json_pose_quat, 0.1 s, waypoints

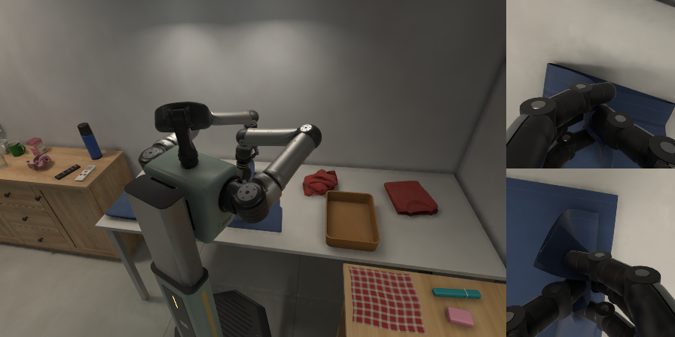R 355 48 186, -11 14 -98, -58 80 17, 1, tips 0 -13 142, 23 -10 141, 0 5 148, -23 -8 142. L 702 235 121, 7 15 -99, 60 -80 -8, 1, tips 0 10 144, 23 10 141, 0 -9 148, -23 0 144. Base. Camera -488 -678 1108, 65 49 -58, 56 -82 -7
{"right": {"position": [0.355, 0.048, 0.186], "rotation": [0.030, 0.307, -0.948, -0.082], "gripper": 0.001, "thumb": [0.000, -0.013, 0.142], "index": [0.023, -0.010, 0.141], "middle": [0.000, 0.005, 0.148], "ring": [-0.023, -0.008, 0.142]}, "left": {"position": [0.702, 0.235, 0.121], "rotation": [0.060, -0.947, -0.311, -0.055], "gripper": 0.001, "thumb": [0.000, 0.010, 0.144], "index": [0.023, 0.010, 0.141], "middle": [0.000, -0.009, 0.148], "ring": [-0.023, 0.000, 0.144]}, "base": [0.000, 0.000, 0.000]}

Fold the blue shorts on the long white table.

{"right": {"position": [0.357, 0.036, 0.178], "rotation": [0.030, 0.308, -0.948, -0.080], "gripper": 0.000, "thumb": [0.000, 0.003, 0.134], "index": [0.023, -0.011, 0.140], "middle": [0.000, -0.012, 0.140], "ring": [-0.023, -0.010, 0.141]}, "left": {"position": [0.702, 0.230, 0.117], "rotation": [0.084, -0.948, -0.300, -0.059], "gripper": 0.000, "thumb": [0.000, -0.009, 0.133], "index": [0.023, 0.011, 0.140], "middle": [0.000, 0.008, 0.140], "ring": [-0.023, 0.007, 0.140]}}
